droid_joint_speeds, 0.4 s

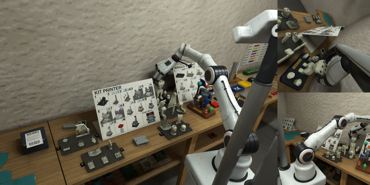R joints 0 50 45 9 103 -158, 781 149 176, 33 14 -93, -42 91 -1, 58, tips 22 27 176, 34 107 178, 9 105 178, -15 61 79, -31 59 73. Torso joints 441. Base. Camera -479 646 853, 83 -22 -51, -22 -97 6

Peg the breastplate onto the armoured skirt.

[0.00, 0.01, 0.00, 0.01, -0.01, 0.00, 0.68, 0.000, 0.000, 0.000, 0.000, 0.000, 0.000, 0.000, 0.000, 0.000, 0.000, 0.000, 0.000, 0.000, 0.000, 0.000, 0.000, 0.000, 0.000, 0.000]
